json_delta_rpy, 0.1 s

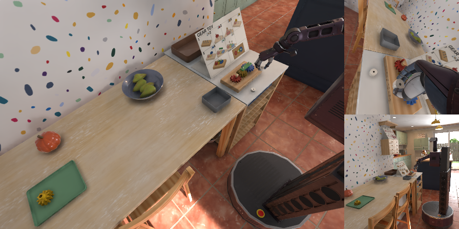R 472 -206 117, 1 0 -100, 58 82 0, 20, tips 13 23 104, 20 55 106, 5 56 105, -9 36 47, -18 35 43. Base. Camera 54 605 809, 54 -25 -81, -55 -83 -11

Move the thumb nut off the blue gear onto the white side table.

{"arm": {"position": {"x": -5.3, "y": 1.0, "z": -12.6}, "rotation": {"roll": 0.1, "pitch": 0.1, "yaw": -3.8}, "grip": 0.06}}
